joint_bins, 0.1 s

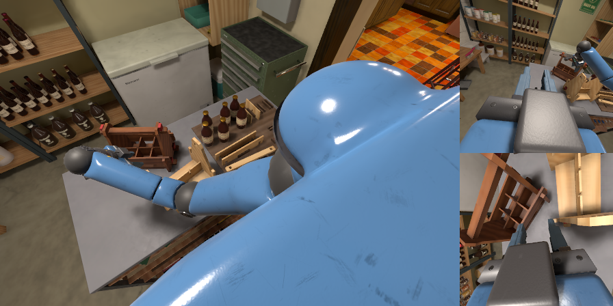R joints -29 33 79 -34 -109 110, 605 -61 239, 24 -47 -85, -96 0 -26, 47. L joints 96 -6 143 100 -109 -40, 270 404 444, 96 -24 -13, -24 -97 5, 26. Torso joints 826. Base. Camera 79 -49 878, 37 -39 -84, -72 -69 0

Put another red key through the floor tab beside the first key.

135 124 141 127 126 117 129 128 128 128 128 128 128 71 128 128 128 128
